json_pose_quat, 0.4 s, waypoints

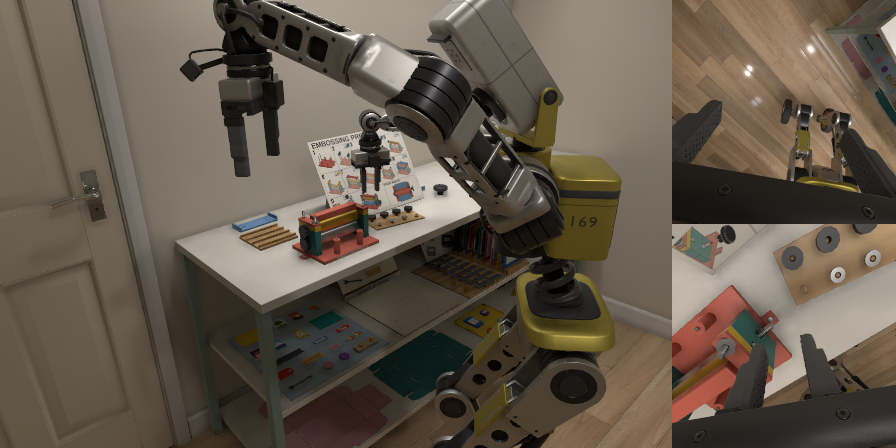R 426 -430 151, 1 0 -100, -87 -50 -1, 31. L 458 317 442, 0 0 -100, 0 -100 0, 110. Base. Camera 157 985 622, 24 -89 -38, -97 -25 -5
{"right": {"position": [0.426, -0.430, 0.151], "rotation": [0.003, -0.865, 0.502, -0.004], "gripper": 0.031}, "left": {"position": [0.458, 0.317, 0.442], "rotation": [0.001, 1.000, 0.000, 0.000], "gripper": 0.110}, "base": [0.000, 0.000, 0.000]}

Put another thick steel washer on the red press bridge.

{"right": {"position": [0.372, -0.513, 0.059], "rotation": [0.000, -0.814, 0.581, -0.004]}, "left": {"position": [0.458, 0.316, 0.442]}}
